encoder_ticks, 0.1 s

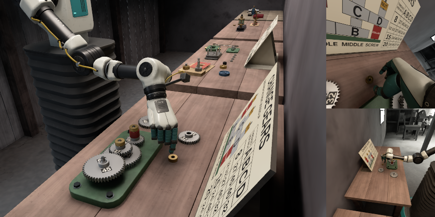R joints 42 -3 51 -29 -67 49, 646 -268 920, 0 0 -100, 74 -67 0, 24, tips 15 20 124, 15 74 126, 7 43 74, -10 40 66, -21 39 60. Torso joints 438. Base. Camera 978 -829 1354, -47 77 -44, 86 51 -3
2524,2013,2628,1713,1288,2604,24,15,20,124,15,74,126,7,43,74,-10,40,66,-21,39,60,438,0,0,2048

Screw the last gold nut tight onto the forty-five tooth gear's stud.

2536,2015,2564,1726,1360,2582,24,15,20,124,15,75,126,7,44,73,-10,40,66,-21,40,60,438,0,0,2048
